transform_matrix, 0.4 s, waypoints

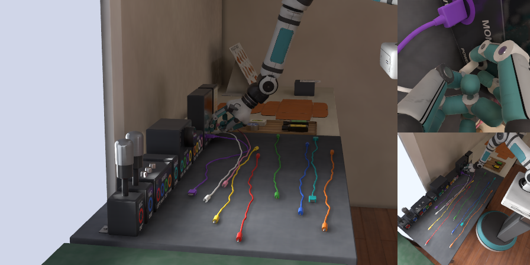R 708 -180 40, 69 0 -72, 23 -95 21, 26, tips 0 15 123, 27 -10 145, 16 24 145, 16 -11 102, 22 8 79. Base. Camera 359 1984 519, 19 -96 -21, -98 -19 0
matrix: 0.687 0.230 0.689 0.708 0.315 -0.949 0.003 -0.180 0.655 0.215 -0.725 0.040; gripper: 0.026; thumb: 0.000 0.015 0.123; index: 0.027 -0.010 0.145; middle: 0.016 0.024 0.145; ring: 0.016 -0.011 0.102; little: 0.022 0.008 0.079
base: 0.000 0.000 0.000

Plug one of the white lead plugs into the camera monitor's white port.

matrix: 0.699 0.234 0.676 0.705 0.315 -0.949 0.003 -0.180 0.642 0.211 -0.737 0.040; gripper: 0.035; thumb: 0.000 0.028 0.100; index: 0.025 -0.009 0.146; middle: 0.015 0.022 0.146; ring: 0.012 -0.017 0.093; little: 0.020 0.006 0.094
